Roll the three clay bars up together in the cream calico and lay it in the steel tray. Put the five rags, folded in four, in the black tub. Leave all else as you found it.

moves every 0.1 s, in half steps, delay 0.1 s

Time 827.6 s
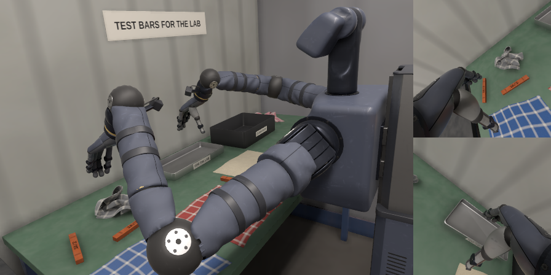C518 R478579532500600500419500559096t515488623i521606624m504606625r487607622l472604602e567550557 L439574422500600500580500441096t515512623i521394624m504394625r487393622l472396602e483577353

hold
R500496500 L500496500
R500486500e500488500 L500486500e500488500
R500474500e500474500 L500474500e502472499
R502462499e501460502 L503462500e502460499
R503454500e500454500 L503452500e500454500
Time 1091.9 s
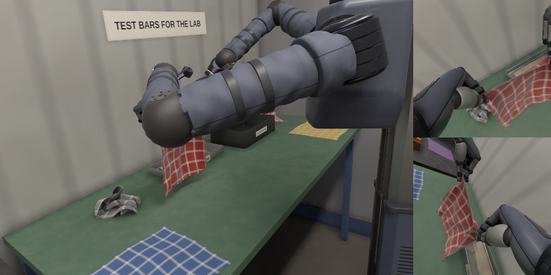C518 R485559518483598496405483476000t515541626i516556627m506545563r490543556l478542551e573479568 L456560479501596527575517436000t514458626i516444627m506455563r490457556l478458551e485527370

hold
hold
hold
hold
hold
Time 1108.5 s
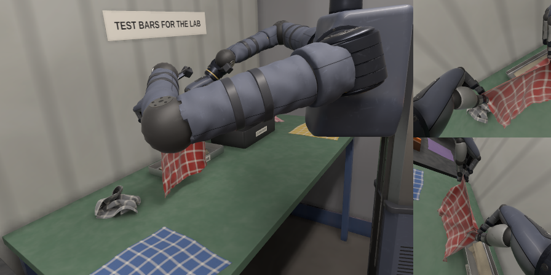C518 R485559518483598496405483476000t515541626i516556627m506545563r490543556l478542551e578498573 L456559479501596527575517436000t514458626i516445627m506455563r490457556l478458551e484530370

Re509524498 Le496518501
R500496500e507526500 L500496500e497518502
Re506524498 Le497516502
Re506524498 Le497518502
Re506526498 Le497520502
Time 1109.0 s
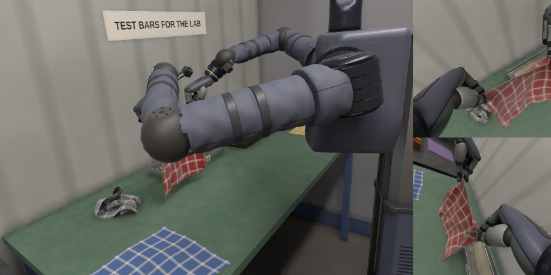C518 R485559518483598496405483476000t515541626i516556627m506545563r490543556l478542551e580504573 L456559479501596527575517436000t514458626i516445627m506455563r490457556l478458551e483534371

Re506526498 Le498518504
R500500500e505526496 Le498518504
Re505528496 Le498518504
Re505530496 Le498520504
Re503530498 Le498520504
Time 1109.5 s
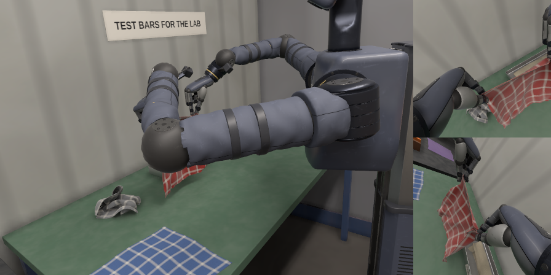C518 R485559518483598496405483476000t515541626i516556627m506545563r490543556l478542551e582511572 L456559479501596527575517436000t514458626i516445627m506455563r490457556l478458551e482540372

Re502528496 Le499520506
Re502528496 L500500500e499518506
Re500524497 Le499516506
R500500500e500518497 Le500512503
Re500512497
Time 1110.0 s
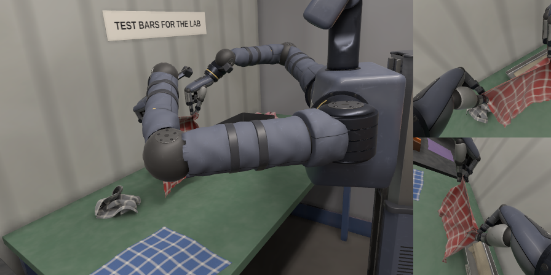C518 R485559518483598496405483476000t515541626i516556627m506545563r490543556l478542551e582519571 L456559479501596527575517436000t514458626i516445627m506455563r490457556l478458551e482545374

R502502499 L502502499
Re500506500 Le500506500
hold
hold
hold
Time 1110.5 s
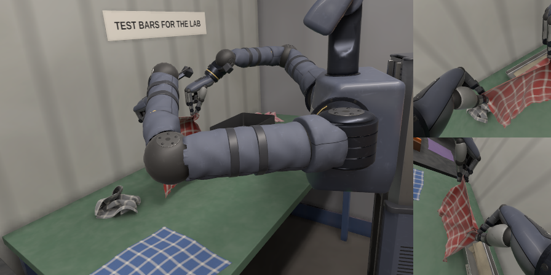C518 R485559517483598496405483476000t515541626i516556627m506545563r490543556l478542551e582521571 L456560479501596527575517436000t514458626i516445627m506455563r490457556l478458551e482546374

hold
hold
hold
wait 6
R490508507 L489506506500504500500
R482516513500498500500 L481514512500508500500
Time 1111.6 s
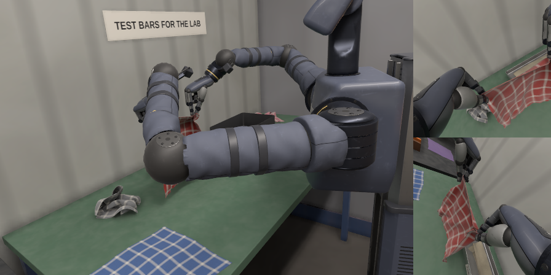C518 R485559518483598496405483476000t515541626i516556627m506545563r490543556l478542551e582521571 L456560479501596527574517435000t514458626i516445627m506455563r490457556l478458551e482546374

R479522516500496500500 L479522516500508500500
R485526514500496500500e496498498 L482524513500506500500
R498526504e500494497 L497526502
R510526493 L510526493
R521528484502500499500 L521528484
